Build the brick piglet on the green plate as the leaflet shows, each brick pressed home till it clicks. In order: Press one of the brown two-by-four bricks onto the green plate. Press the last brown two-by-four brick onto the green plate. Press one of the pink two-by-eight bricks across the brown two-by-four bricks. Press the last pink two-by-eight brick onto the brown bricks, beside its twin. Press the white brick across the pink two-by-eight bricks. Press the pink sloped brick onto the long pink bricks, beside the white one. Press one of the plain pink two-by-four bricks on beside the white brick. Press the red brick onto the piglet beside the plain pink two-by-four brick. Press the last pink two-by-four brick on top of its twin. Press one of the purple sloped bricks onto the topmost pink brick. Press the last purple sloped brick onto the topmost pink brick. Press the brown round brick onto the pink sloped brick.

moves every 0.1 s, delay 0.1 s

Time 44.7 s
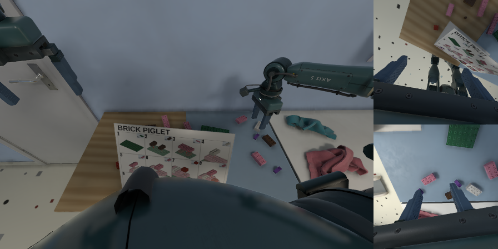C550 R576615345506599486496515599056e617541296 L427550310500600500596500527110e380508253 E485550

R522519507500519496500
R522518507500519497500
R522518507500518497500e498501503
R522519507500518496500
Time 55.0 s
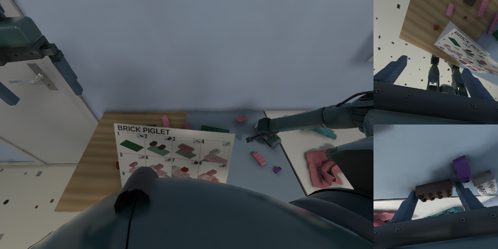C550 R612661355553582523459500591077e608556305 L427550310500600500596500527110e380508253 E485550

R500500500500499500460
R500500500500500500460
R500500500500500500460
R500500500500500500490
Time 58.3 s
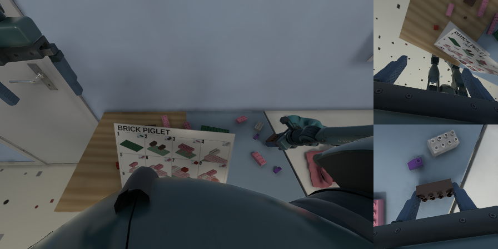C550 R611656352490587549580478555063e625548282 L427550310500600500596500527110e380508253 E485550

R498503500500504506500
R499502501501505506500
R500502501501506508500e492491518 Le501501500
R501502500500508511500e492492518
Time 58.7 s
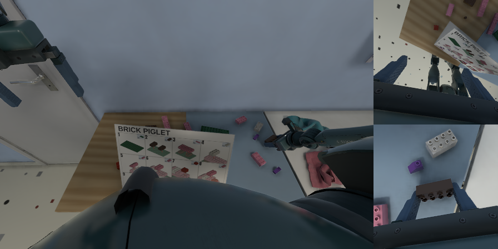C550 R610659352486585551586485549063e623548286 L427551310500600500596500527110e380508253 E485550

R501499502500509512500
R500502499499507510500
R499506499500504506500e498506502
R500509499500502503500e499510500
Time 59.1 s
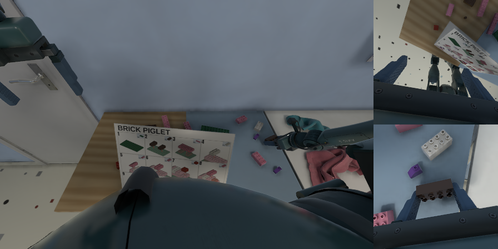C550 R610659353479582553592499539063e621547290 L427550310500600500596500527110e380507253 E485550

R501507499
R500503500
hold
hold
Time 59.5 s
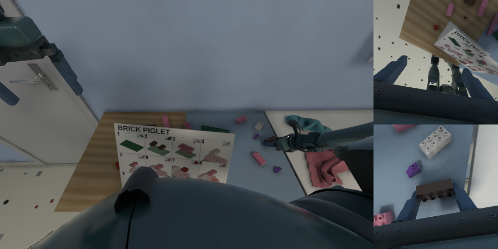C550 R610660353478582553592500538063e621548290 L427550310500600500596500527110e380507253 E485550

R500499500499499499500
R500495500499498497500
R501494500500495492500
R502495498500491488500
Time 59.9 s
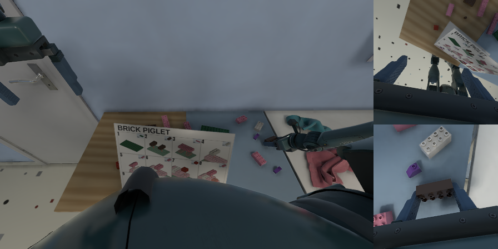C550 R610659352480583552591497540063e622547288 L427550310500600500596500527110e380507253 E485550

R502496499499489486500
R501496500498489485500
R501497500498489484500
R501496500498489484500e503503492
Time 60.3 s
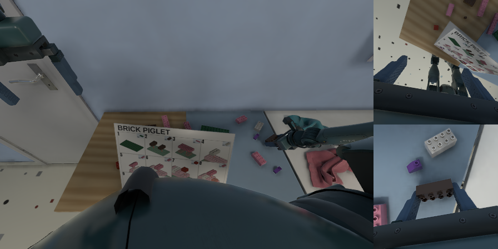C550 R611657352490587548581479555063e623546285 L427550310500600500596500527110e380507253 E485550

R501496500498489485500e502502495
R501496500497488486500
R500497502496488486500
R499497501496488486500
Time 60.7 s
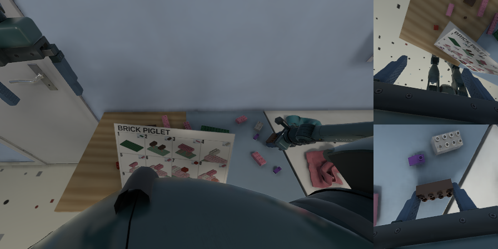C550 R611656352502590544564465568063e624547285 L427550310500600500596500527110e380507253 E485550

R499498502496488485500
R499498502495488485500
R498499503494488486500
R499501502494488487500
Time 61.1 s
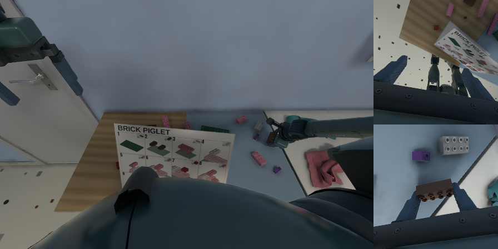C550 R611655353514591539542459581063e622547288 L427550310500600500596500527110e380507253 E485550

R499502502494488487500
R499502502494488486500
R499502502493488486500
R499503502493488487500
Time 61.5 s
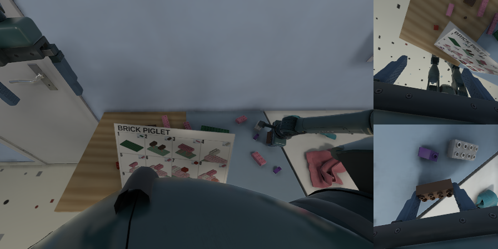C550 R610655354525590534518461590063e619549293 L427550310500600500596500527110e380507253 E485550

R500503501492488488500
R501503500492488488500
R501504500492488488500
R501504500491488487500
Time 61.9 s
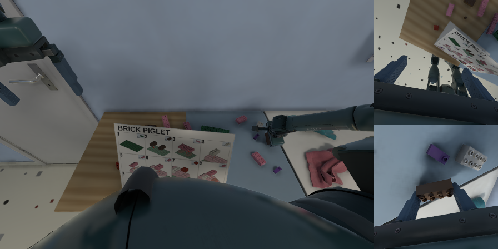C550 R611657354536589529494471595063e615550298 L427550310500600500596500527110e380507253 E485550

R501504500490489487500
R501504500490489488500e491509508
R501504499491490490500e493511505
R502503499492492491500e493508505
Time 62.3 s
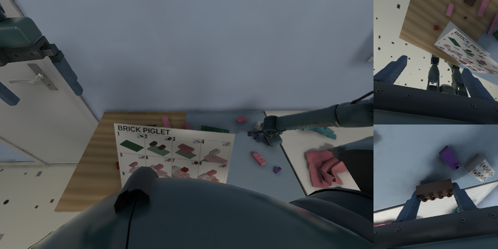C550 R611658354547585524474488596063e611554302 L427550310500600500596500527110e380507253 E485550

R501502500494493493500
R500502500495494494500
R500504500
R500506500499499499500
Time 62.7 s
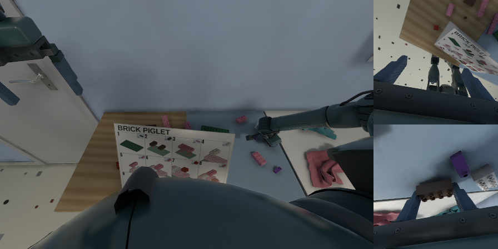C550 R611660354553582522464499593063e608556305 L427550310500600500596500527110e380507253 E485550

R501505500
hold
hold
hold
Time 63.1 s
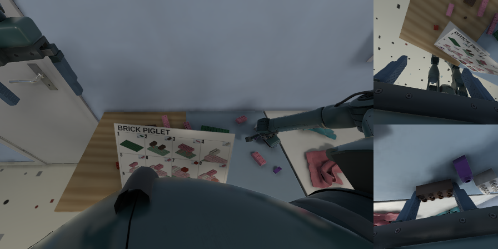C550 R612661354554582521464499593063e607556305 L427550310500600500596500527110e380507253 E485550

R499500500500500500515
hold
R500500500
hold
hold
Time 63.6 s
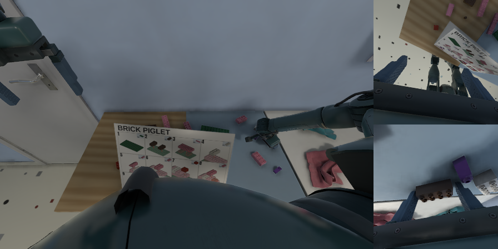C550 R611661354554582521463499593078e607556305 L427550310500600500596500527110e380507253 E485550

hold
R500496500
R500489500
R500485500500502501500
R500485500501506504500
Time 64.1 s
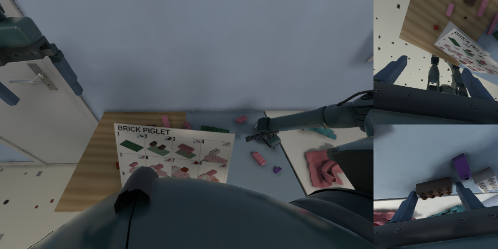C550 R612658354554582521464499593078e609554304 L427550310500600500596500527110e380507253 E485550

R500488499502511506500
R499493499503514507500
R499497499504515508500
R500498500504516508500
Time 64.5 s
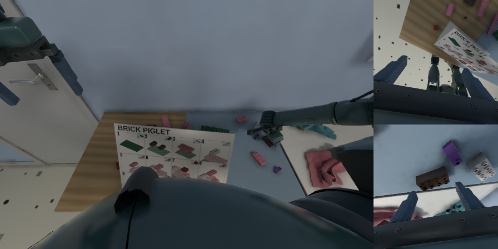C550 R611654354549586516480493598078e612552302 L427550310500600500596500527110e380507253 E485550

R500498500503517508478
R499498499502517508500
R500498499502516507500
R500498500502517506500
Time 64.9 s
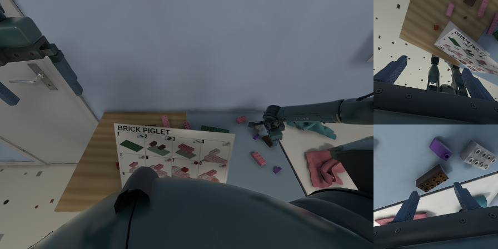C550 R611653354542591508506488599062e613552300 L427550310500600500596500527110e380507253 E485550

R500498500502517506500
R498497500501517506500
R500497500501517506500
R499498500501517506500
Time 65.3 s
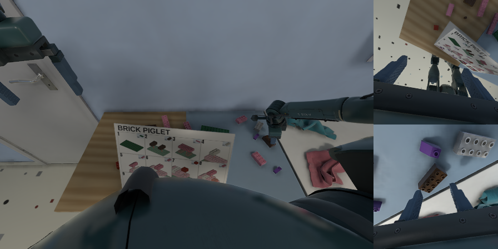C550 R611652354535594500532488594056e613552300 L427550310500600500596500527110e380507253 E485550

R500498500500518505500
R499497500500518504500
R499497500500518504500
R500498500499517504500
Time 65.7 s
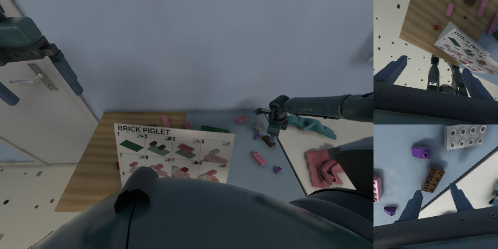C550 R611651354527596493557490582056e612552301 L427550310500600500596500527110e380507253 E485550

R500498499499517504500e497499504
R500497500499518503500
R500497501498518502500
R499498500498518502500
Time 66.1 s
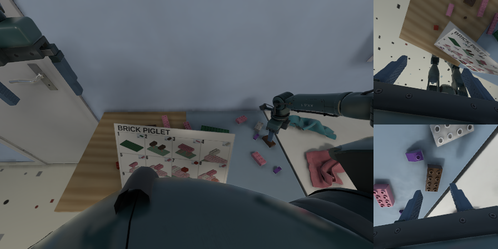C550 R611650354519597485577495564056e611553303 L427550310500600500596500527110e380507253 E485550

R499500500498517502500
R500501499497517502500
R499503499497514502500
R499504499498509501500
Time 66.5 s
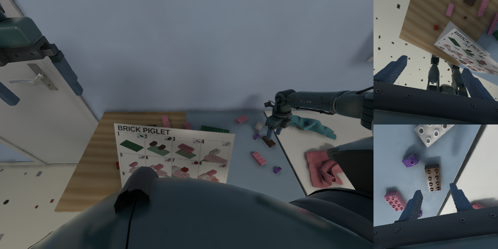C550 R610650354511597477591499542056e608555304 L427550310500600500596500527110e380507253 E485550

R500503499499504500500
R500502500
hold
hold
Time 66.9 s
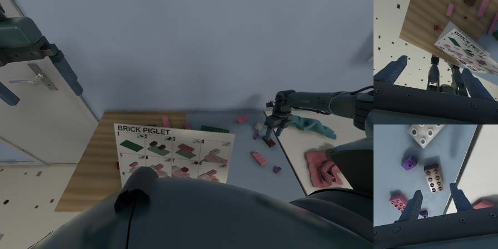C550 R610651353510596475593500537056e607556305 L427550310500600500596500527110e380507253 E485550

hold
R500504500
R500510500
R500517500
R500520500
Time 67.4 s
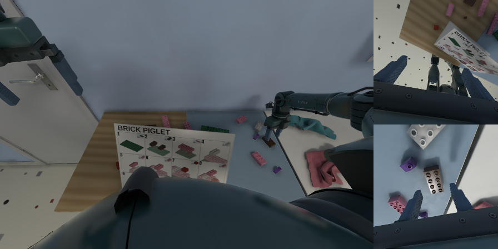C550 R610654353510596475593500537056e605558306 L427550310500600500596500527110e380507253 E485550

R500516500
R500511500
R500505500501500500500
hold
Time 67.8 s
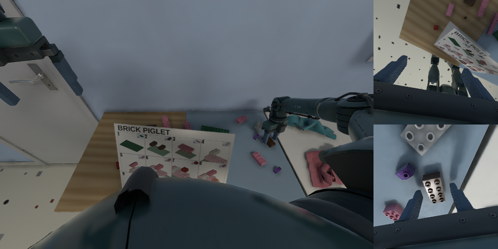C550 R610660353510596475593500537056e603562307 L427550310500600500596500527110e380507253 E485550

hold
R500500500500500500460
R500500500500500500460
R500500500500500500460
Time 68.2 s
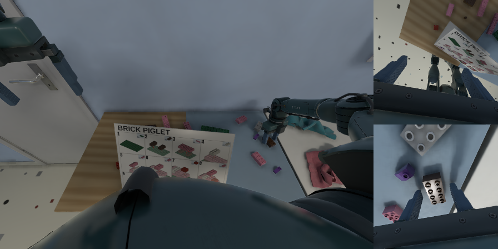C550 R610660353510597476593500537052e603562307 L427550310500600500596500527110e380507253 E485550

R500500500500500500460
R500500500500500500462
hold
R500499500
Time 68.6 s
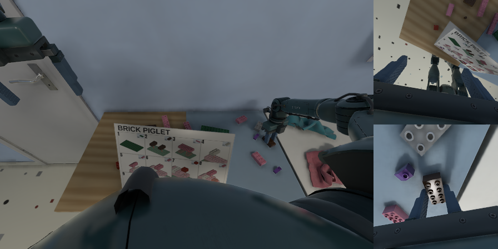C550 R610660353510597476593500537031e603562307 L427550310500600500596500527110e380507253 E485550

R500492500
R498483500500502500500
R490472502500505500500
R479466504500507500500
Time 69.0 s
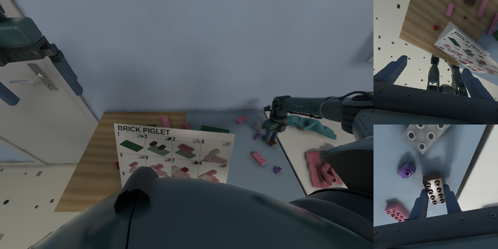C550 R609655353509597476594500535031e606557305 L427550310500600500596500527110e380507253 E485550

R466470506500509500500
R455480508500510500500
R449491510500510500500
R448497510500510501500e481500517
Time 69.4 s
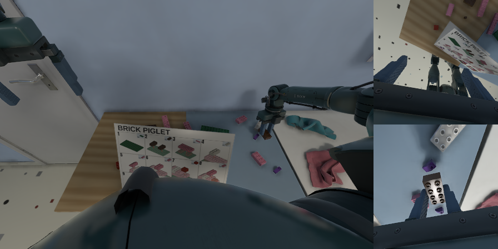C550 R593644357506597476597499523031e605553308 L427550310500600500596500527110e380507253 E485550

R447501509500510501500
R448503510500510500500
R448504510500510500500
R448504510500510501500
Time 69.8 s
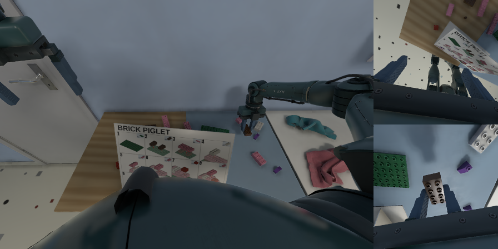C550 R571645361502597475600500508031e594555316 L427550310500600500596500527110e380507253 E485550

R447504510500510501500
R448504509500509500500
R448505510500509500500
R448507510500510500500
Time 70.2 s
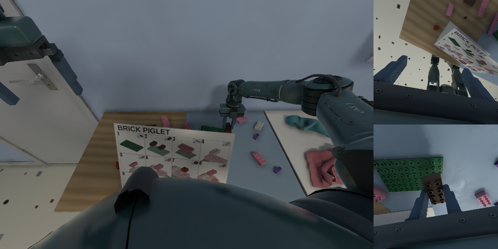C550 R548646365498597475600500493031e579559322 L427550310500600500596500527110e380507253 E485550

R451511509500510500500
R457515508500509500500
R473517505500506501500
R488516502500503501500
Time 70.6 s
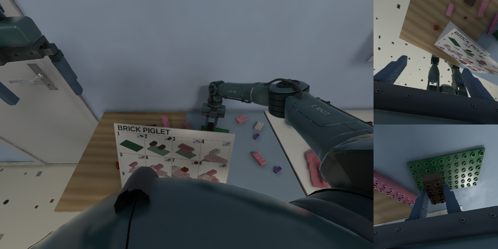C550 R529652369495597474598500480031e562565323 L427550310500600500596500527110e380507253 E485550

R497510501
R499504501
hold
hold
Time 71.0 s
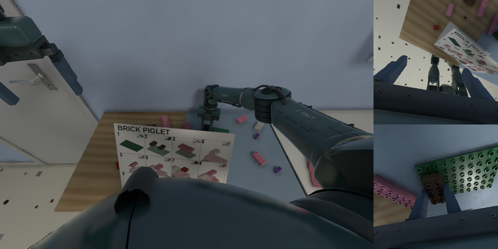C550 R527655369494597475598501478031e558567323 L427550310500600500596500527110e380507253 E485550

R501500500500501499500
hold
R500499500500500500500
hold
